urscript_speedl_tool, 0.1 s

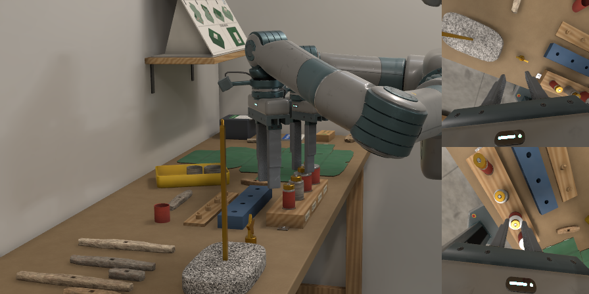R 192 396 1764, 0 100 0, -60 0 80, 35. L 89 347 1439, 0 100 0, -24 0 97, 55. Base. Camera 1290, 0 19 98, 100 2 0

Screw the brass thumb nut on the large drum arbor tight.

speedl(in_tool([-0.007, 0.000, 0.000, 0.02, 0.00, -1.75]), a=5) # right
rq_move(186) # right
speedl(in_tool([0.000, 0.000, 0.000, 0.00, 0.00, 0.00]), a=5) # left
rq_move(146) # left
set_base([0.000, 0.000, 0.00])
